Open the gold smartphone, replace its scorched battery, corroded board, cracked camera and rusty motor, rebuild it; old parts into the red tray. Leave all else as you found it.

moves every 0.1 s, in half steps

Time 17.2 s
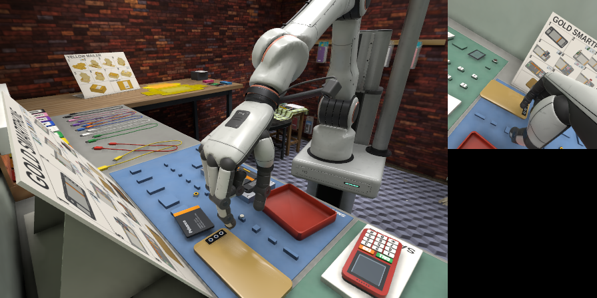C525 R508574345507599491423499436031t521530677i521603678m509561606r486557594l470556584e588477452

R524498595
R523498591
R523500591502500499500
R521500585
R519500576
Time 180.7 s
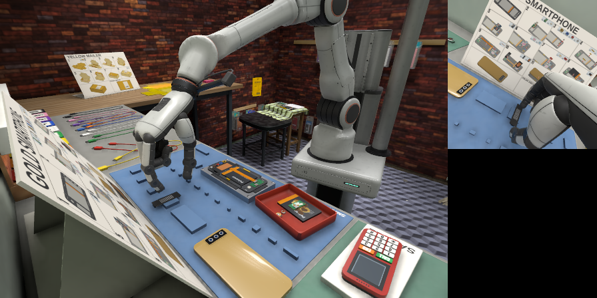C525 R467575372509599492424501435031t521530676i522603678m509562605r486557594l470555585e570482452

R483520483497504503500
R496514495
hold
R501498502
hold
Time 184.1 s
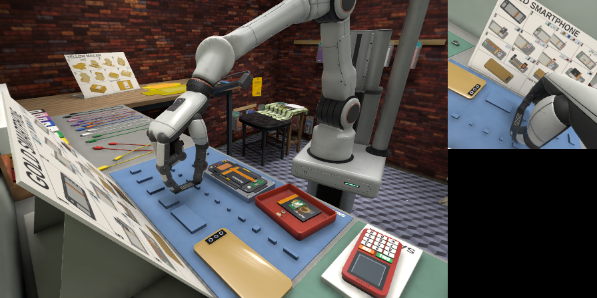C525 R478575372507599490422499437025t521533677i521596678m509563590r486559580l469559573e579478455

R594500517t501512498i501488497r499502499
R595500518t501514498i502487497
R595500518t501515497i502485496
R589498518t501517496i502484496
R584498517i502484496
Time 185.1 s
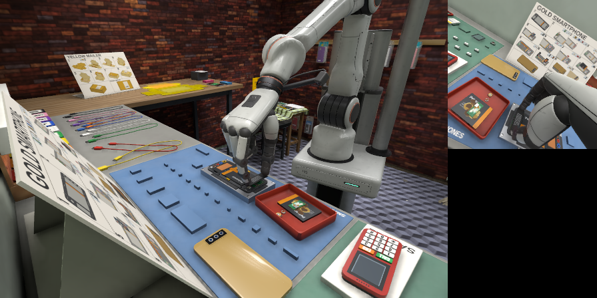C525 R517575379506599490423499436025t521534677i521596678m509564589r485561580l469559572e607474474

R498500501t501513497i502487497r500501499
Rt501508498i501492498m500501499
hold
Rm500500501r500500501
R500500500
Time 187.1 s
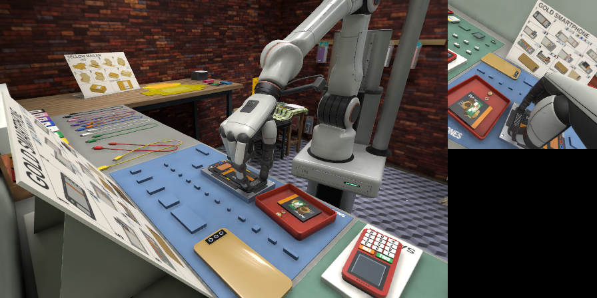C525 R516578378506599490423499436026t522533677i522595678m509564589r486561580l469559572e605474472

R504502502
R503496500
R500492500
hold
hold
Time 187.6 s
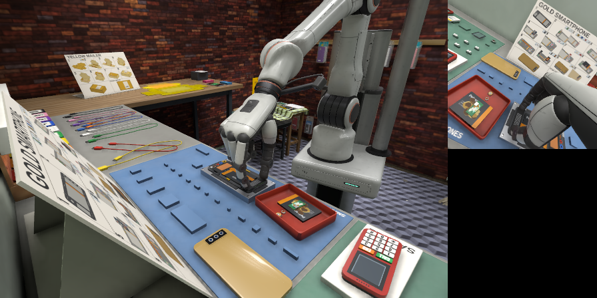C525 R516578378507599491423499436025t521534677i522596678m509564589r486561580l469559572e605474472

Rt501516497i502484496m500500501l500500501
Rt501510499i501492498m500498507r500498505l501499502
Rt500502499i500501499m500498512r500495508l501498506
Rt500499500i500504500m500499513r500498507l501497510
Ri500505500r500499504
Ri499503500r500500503l501499505
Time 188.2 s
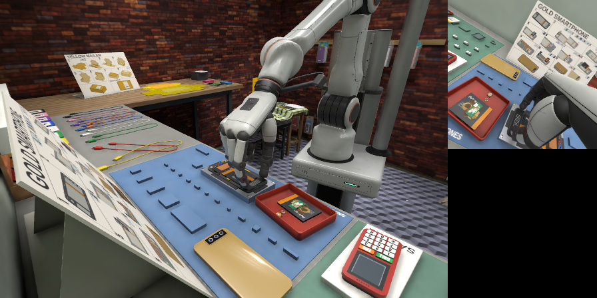C525 R516577378507599490423499436026t521533677i522600678m509562603r486558588l469556582e605474472

R503500503m499500502r500500503l501500503
R501496502i500499500r500500503
R501488502m500500501r500500503l500500501
R501484502r500500503
R501486502
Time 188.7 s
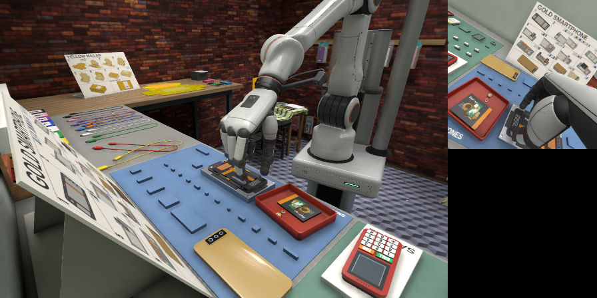C525 R516575378507599491423499436027t521533677i522600678m509562605r486557593l470555585e606474473

R500492500
hold
hold
hold
R497500484t501495500i500505500
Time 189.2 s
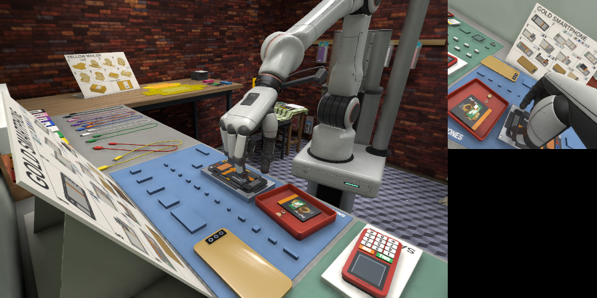C525 R516574378507599491423499436027t521532677i522600678m509562605r486557594l470555585e606474473

R491498463t501493500i500507500
R486498441t500494500
R483500425
R481500416
R479500412
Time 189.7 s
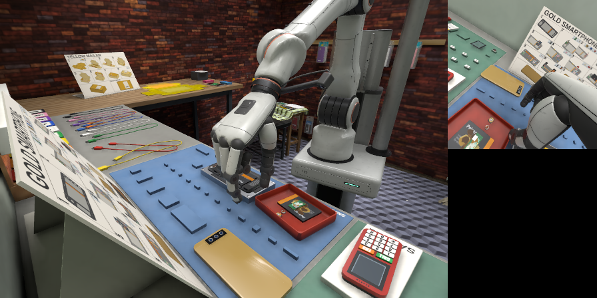C525 R511574359507599491423500436037t521526677i522607678m509562605r486557594l470555585e596475463

R478498408
R478498408
R478498411
R479500412497498500500
R482502418
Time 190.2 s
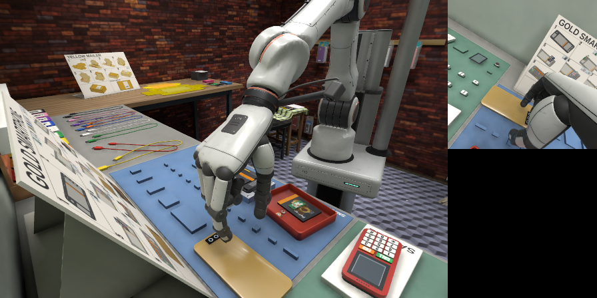C525 R505574334508599492424501435037t521526677i522607678m509562605r486557594l470555585e583480445

R484506429
R489514454
R494520478
R498514494
hold
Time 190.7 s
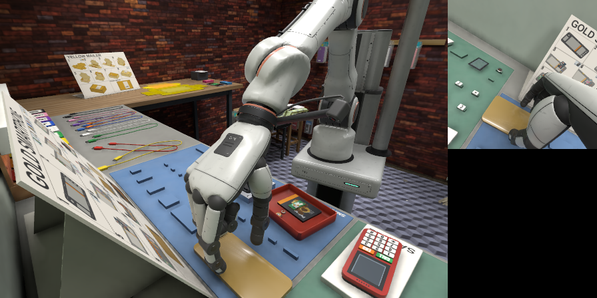C525 R503578324508599491424500435038t521526677i522607678m509562605r486557594l470555585e578485436

hold
hold
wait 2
R500496503
hold
hold
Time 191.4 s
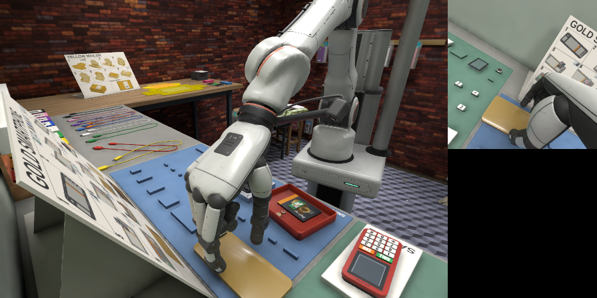C525 R503578325508599491424500435038t521526677i522607678m509562605r486557594l470555585e578484436

hold
R500510503
R500520506
R500520503500502500500
R500512503
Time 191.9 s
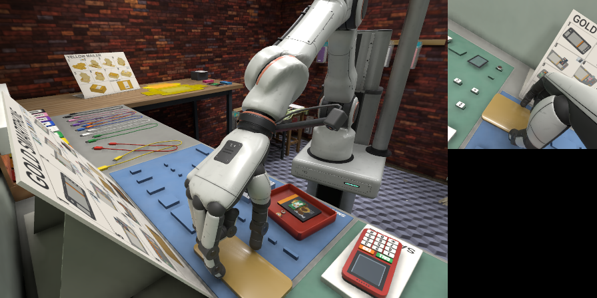C525 R503582325508599491423500436038t521526677i522607678m509562605r486557594l470555585e578485436

R501506502
hold
hold
Rt500508500i500495500
hold
Ri500495500
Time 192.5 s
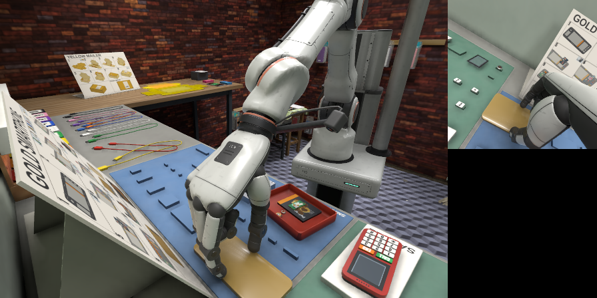C525 R503582325507599490423500436031t521531677i522605678m509562605r486557594l470555585e578485436

Rt500506500i500499500
Rt500504499i500496499
Rt501510498i501489498m500500497r500500497l500501497
Rt501517496i501483497m500499495r500500496l501501496
Rt502519496i502481497r500500496
Ri502481496m500500495r500500496l501501496
R500498503m500500495r500500496
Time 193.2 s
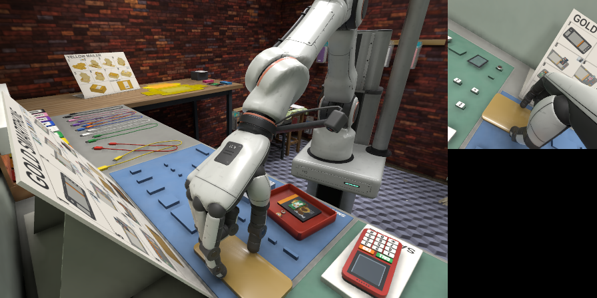C525 R503582325507599490423500436030t521532677i522604678m509561600r486557589l470557580e578485436

R500496503t501519496m500500496r500500496l501501497
R500490503m500500496r500501496l500501497
R501480507m500500496r500501496l500501497
R500466513
R502464533m500501497r499501496l500501497
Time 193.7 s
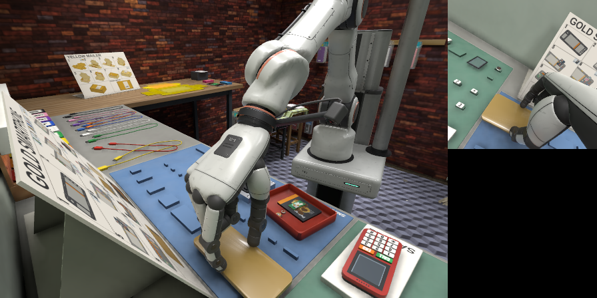C525 R503578326508599491423500436030t522531677i522604678m509561593r486558583l470558575e579484437

R504472563
R504484587m500502498r499502498l500501498
R504490597
R504496600m500501498r500502499
R503500598
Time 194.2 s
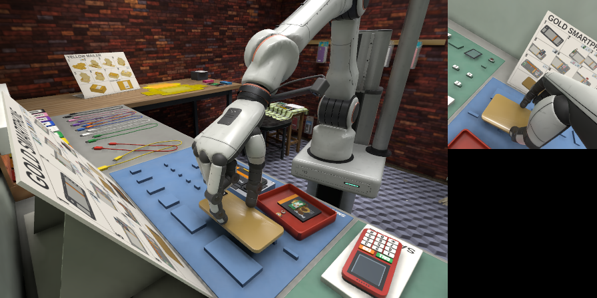C525 R504574348507599490423499436031t522531677i522604678m509564590r486560580l469560573e587477453

R503500601
R504498602
R505498601
R503500601502500499500
R503500595
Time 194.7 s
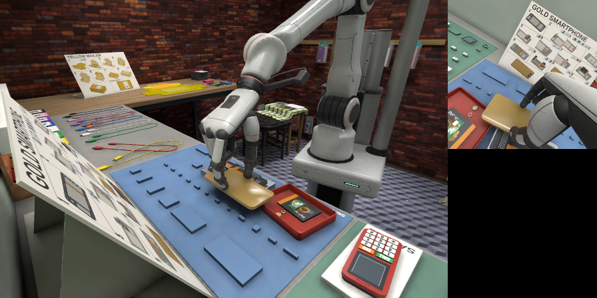C525 R505574376507599489423499436031t521531677i522604678m509564589r486561580l469559573e599474467

R502498588
R502500572
R501504550
R501504528
hold
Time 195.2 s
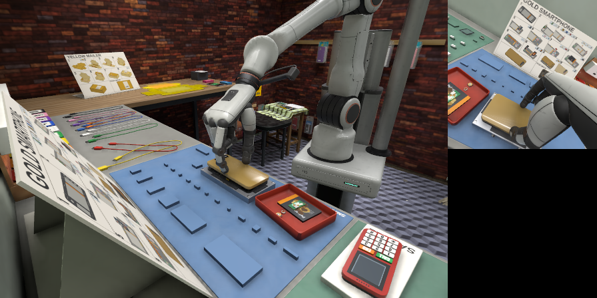C525 R505575392507599490423499436031t521531677i522604678m509564589r486561580l469559573e606474472

R498500501
hold
hold
hold
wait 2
R502500499
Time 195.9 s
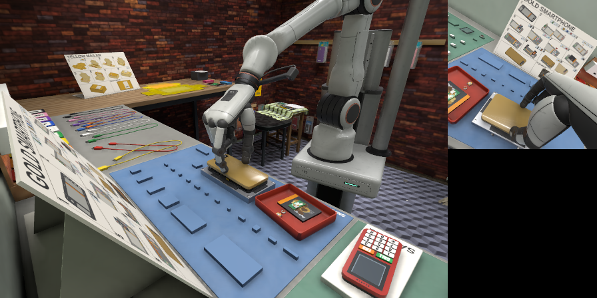C525 R505575392508599490423500436031t521531677i522604678m509564589r486561580l469559573e606474472

hold
R501500502
hold
hold
R499504498500498500500
R497510497
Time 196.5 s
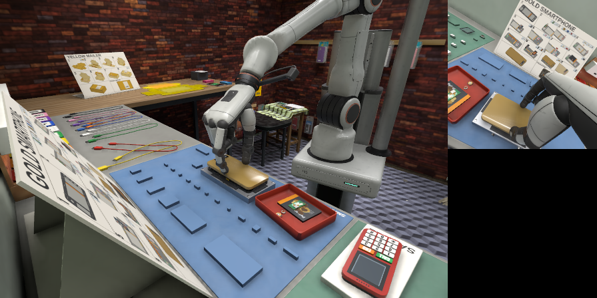C525 R505575392508599491424500436031t521531677i522604678m509564589r486561580l469559573e605474472

R497510500
R500508503500504500500
R503506503498502501500
R503504503498496501500
R504506502500498500500
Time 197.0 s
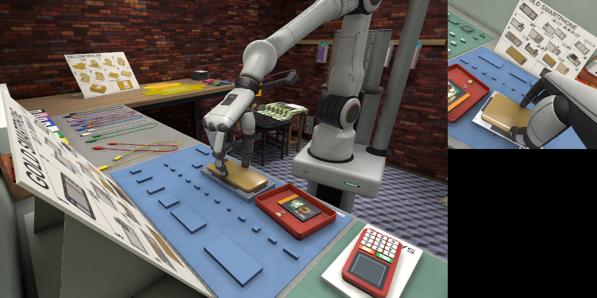C525 R505577392508599490424499435031t522531677i522604678m509564589r486561580l469559573e605474471

R504508499500504500500
R502510499500502500500
R499512498500496500500
R501518502500498500500
R504524505500502500500
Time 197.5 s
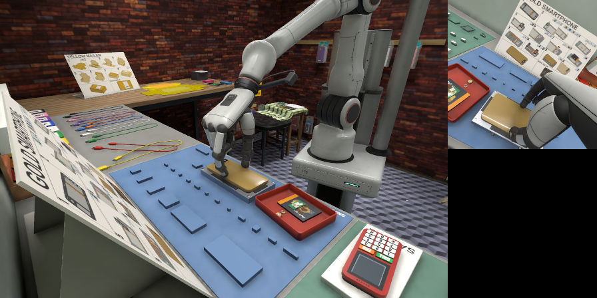C525 R505578392508599490423500436032t522531677i522603678m509564589r486561580l469559573e604474471

R504534505
R505542503
hold
R504536502
R504522502
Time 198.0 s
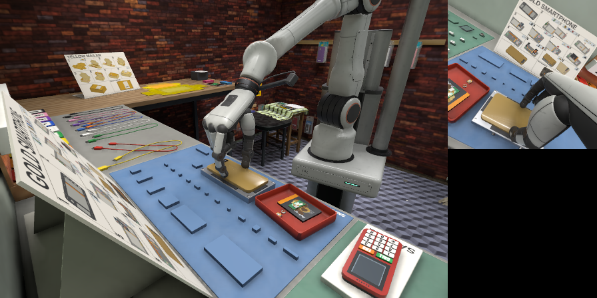C525 R505578392507599490423499436032t522531677i522604678m509564589r486561580l469559573e604474471

R503506500
R503496500
R503490500500500500500
hold
hold
hold
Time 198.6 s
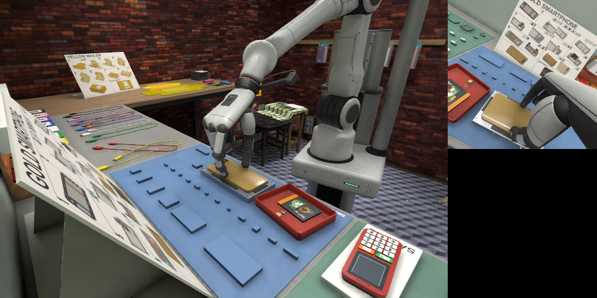C525 R505578392508599491423500436031t521532677i522605678m509564589r486561580l469559573e605474471

Rt501513497i501486497m500499504r500499502l501499502
Rt500503499i500494499m500499508r500499505l501499503
Rt500497500i500501500m500499515r500497512l501497510
Rt500496500m500499513
Rt500495500
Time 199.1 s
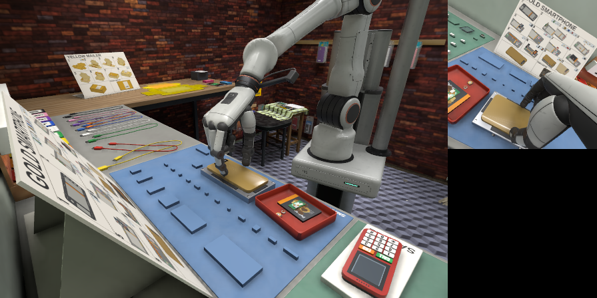C525 R505576392508599490423500436033t521529677i521605678m509562605r486557592l470556582e605474471

Rt500497500r500500503l500500503
Rl500499502
Rt501501500
R501496502
R500492500
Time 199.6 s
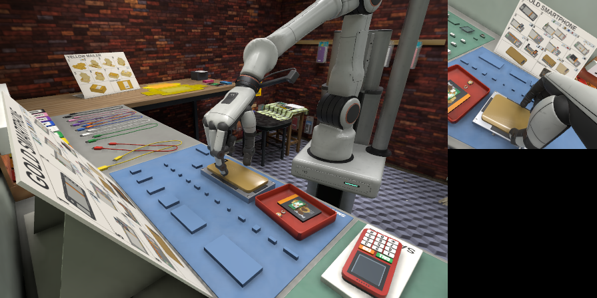C525 R505576392508599490423500436035t522527677i522605678m509561606r486557594l469555585e605474472

R498486501
R500484500
R501488502
hold
hold
R500500500
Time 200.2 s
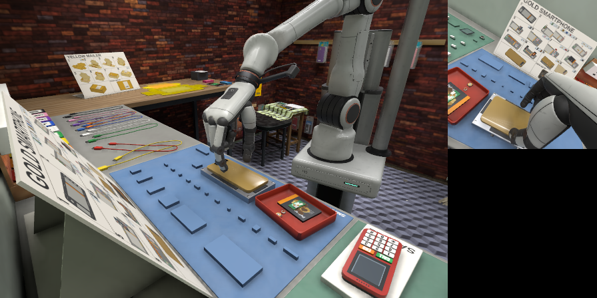C525 R505574392508599490423500436035t522527677i522605678m509561606r486557594l469555585e606474472

R500496500t500497500i500503500
R501482502t500492500i500508500
R501466504t500487500i500513500
R504446510t500489500
R507432520i500506500
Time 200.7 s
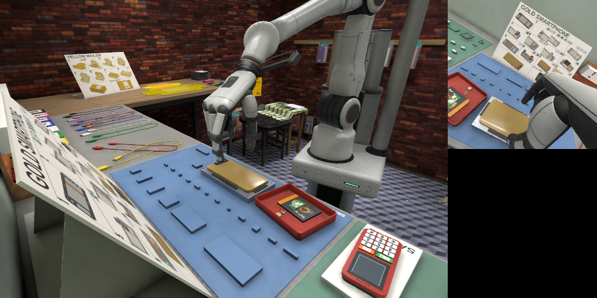C525 R506565394507599490423499436054t522515677i521618678m509562606r486557594l470555585e609474474

R513428536
R520440551
R523458560
R521476561
R515490548
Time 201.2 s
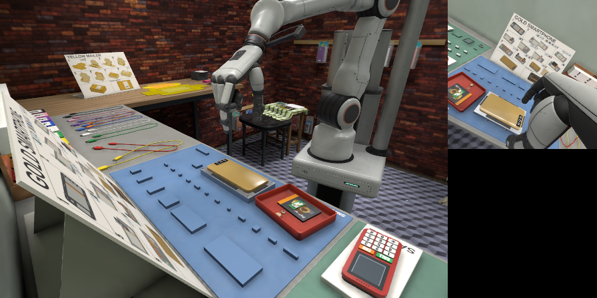C525 R511552408507599490423499436056t522514677i521619678m509562606r486557594l470555585e622477479

R510498533
R506500519
R502500506
hold
hold
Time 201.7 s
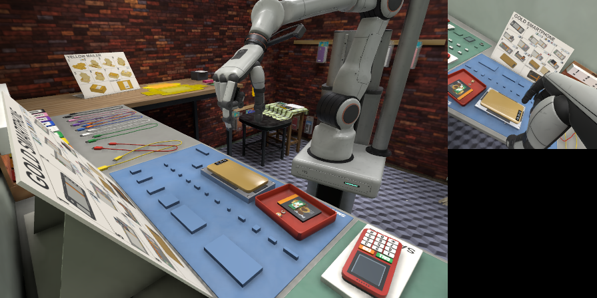C525 R512552411507599490423500436056t522514677i521619678m509562606r486557594l470555585e625477479

hold
hold
hold
hold
hold
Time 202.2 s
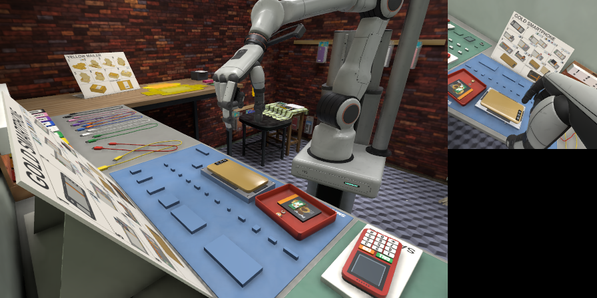C525 R512552411508599491423500436056t522514677i521619678m509562606r486557594l470555585e625477479

hold
hold
hold
hold
hold
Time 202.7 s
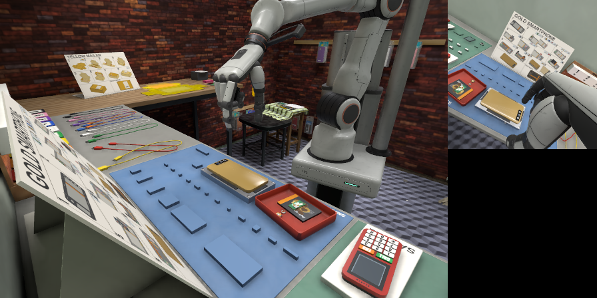C525 R512552411508599491423500436056t522514677i521619678m509562606r486557594l470555585e625477479

done
